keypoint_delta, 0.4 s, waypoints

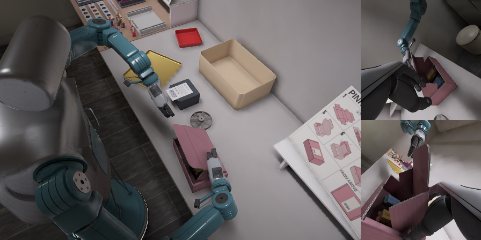R 128 917 433, 3 87 50, -8 -49 87, 80, tips 16 0 125, 21 96 126, 4 95 125. L -46 829 635, 34 94 9, -43 7 90, 25, tips 15 -27 124, 21 -67 125, 5 -67 125. Base. Camera 1030, 1 81 58, 100 -1 0

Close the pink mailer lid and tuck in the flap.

R499518499498491521500504489t500508501i499491501m501496500 L543475437474509495481508489t500499500i500500500m500500500 B500500500
